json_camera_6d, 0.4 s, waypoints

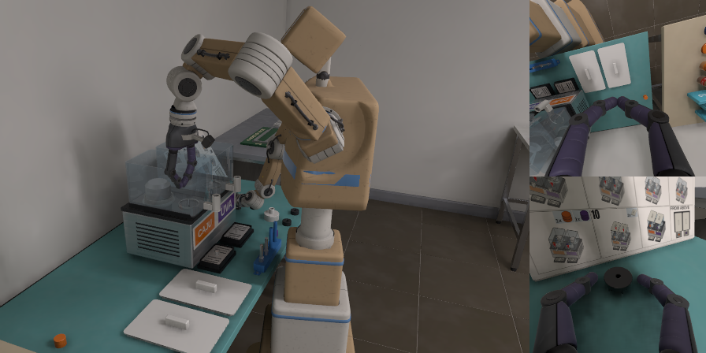R -212 117 1997, -71 7 71, 67 -26 70, 57, tips 0 -37 146, 0 37 146. L -199 13 1020, -11 91 41, -50 30 -81, 0, tips 0 6 145, 0 -7 146. Base. Camera 868, 3 -93 -37
{"right": {"position": [-0.212, 0.117, 1.997], "rotation": [-0.229, -0.964, -0.134, 0.671, -0.256, 0.696], "gripper": 0.057, "thumb": [0.000, -0.037, 0.146], "index": [0.000, 0.037, 0.146]}, "left": {"position": [-0.199, 0.013, 1.020], "rotation": [0.858, 0.290, -0.423, -0.502, 0.304, -0.810], "gripper": 0.000, "thumb": [0.000, 0.006, 0.145], "index": [0.000, -0.007, 0.146]}, "base": [0.000, 0.000, 0.000]}

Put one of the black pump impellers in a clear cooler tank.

{"right": {"position": [-0.214, 0.117, 1.996], "rotation": [-0.231, -0.964, -0.131, 0.672, -0.256, 0.695], "gripper": 0.057, "thumb": [0.000, -0.038, 0.146], "index": [0.000, 0.037, 0.146]}, "left": {"position": [-0.199, 0.013, 1.020], "rotation": [0.858, 0.290, -0.423, -0.502, 0.303, -0.810], "gripper": 0.000, "thumb": [0.000, 0.004, 0.144], "index": [0.000, -0.003, 0.145]}, "base": [0.000, 0.000, 0.000]}
